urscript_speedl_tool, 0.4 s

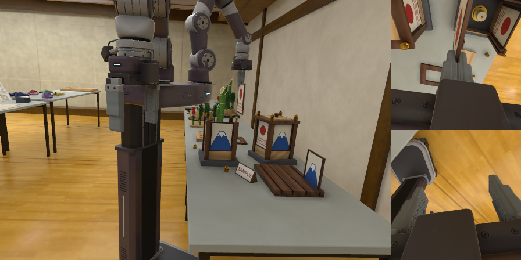R -117 94 480, 0 100 0, -45 0 -90, 94. L 235 28 1267, 1 100 -1, -100 1 -5, 4. Base. Camera 443, 1 22 98, 100 -5 0

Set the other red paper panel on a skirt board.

speedl(in_tool([0.000, -0.001, 0.000, 0.00, 0.00, 0.00]), a=5) # right
rq_move(0) # right
speedl(in_tool([-0.089, 0.047, 0.007, 0.00, -0.02, 0.02]), a=5) # left
rq_move(255) # left
set_base([0.000, 0.000, 0.000])
